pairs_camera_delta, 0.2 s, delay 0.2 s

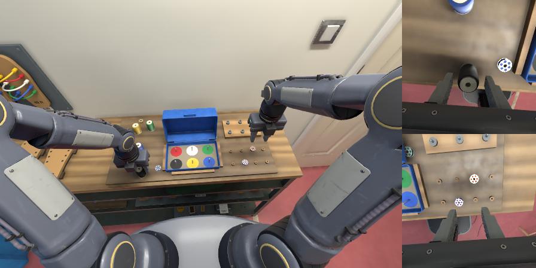R 219 16 673, 0 59 80, 100 -6 4, 40. L -246 145 714, 0 59 80, 100 -6 4, 52. Base. Head -4 53. Camera 716, 0 -59 -80

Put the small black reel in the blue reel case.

R: position x=+0 y=+0 z=+0 | L: position x=+0 y=+0 z=+0 grip=-52 | base forward=+0 left=+0 turn_left=+0.0 | head pan=+0.1 tilt=-0.1
